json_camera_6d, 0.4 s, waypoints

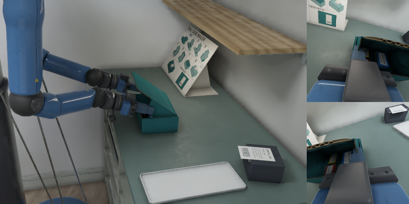R -12 33 1326, 93 23 29, 14 51 -85, 2. L -50 -59 1503, 92 21 34, 23 40 -89, 2. Base. Camera 735, 5 -89 -45
{"right": {"position": [-0.012, 0.033, 1.326], "rotation": [0.340, -0.833, -0.437, 0.145, 0.505, -0.851], "gripper": 0.002}, "left": {"position": [-0.050, -0.059, 1.503], "rotation": [0.318, -0.893, -0.318, 0.233, 0.399, -0.887], "gripper": 0.002}, "base": [0.000, 0.000, 0.000]}

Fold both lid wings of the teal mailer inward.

{"right": {"position": [-0.004, 0.020, 1.318], "rotation": [0.466, -0.809, -0.358, 0.166, 0.477, -0.863], "gripper": 0.000}, "left": {"position": [-0.043, -0.075, 1.498], "rotation": [0.455, -0.838, -0.300, 0.214, 0.430, -0.877], "gripper": 0.000}, "base": [0.000, 0.000, 0.000]}
